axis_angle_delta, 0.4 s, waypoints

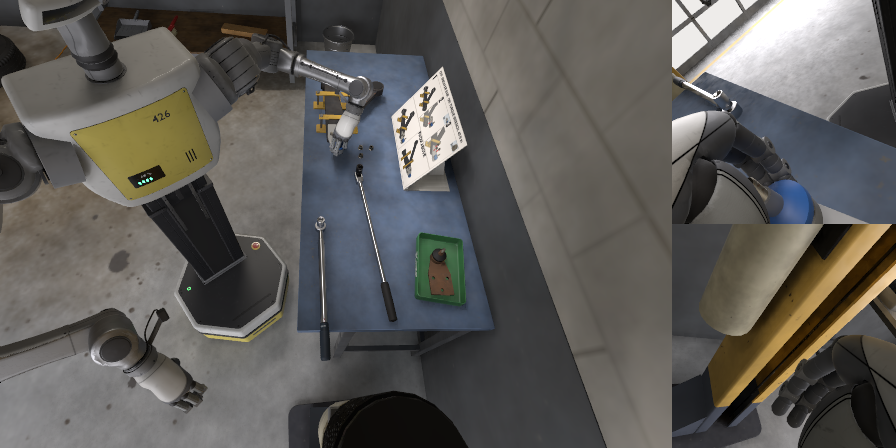R 486 -225 146, 0 0 -100, 99 17 0, 43, tips 14 21 134, 25 81 135, 7 80 136, -11 81 131. L 73 589 94, -9 0 -100, -47 88 4, 40, tips 14 -22 134, 26 -78 136, 7 -78 135, -12 -47 60. Base. Camera 713 -31 1025, -35 36 -87, 64 77 7

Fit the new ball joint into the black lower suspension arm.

right position: 0.0 0.0 0.0; rotation: 1.00 -0.06 -0.01 0.1; gripper: 4.3; thumb: 0.0 -0.1 0.0; middle: 0.0 0.0 0.0; ring: 0.0 0.0 0.0
left position: 0.0 0.0 -0.1; rotation: 0.28 0.53 0.80 0.3; gripper: 2.5; thumb: -0.1 -1.9 -0.4; index: 0.0 0.9 -0.2; middle: 0.0 0.7 -0.2; ring: 0.0 0.0 0.0
base: 0.0 0.0 0.0
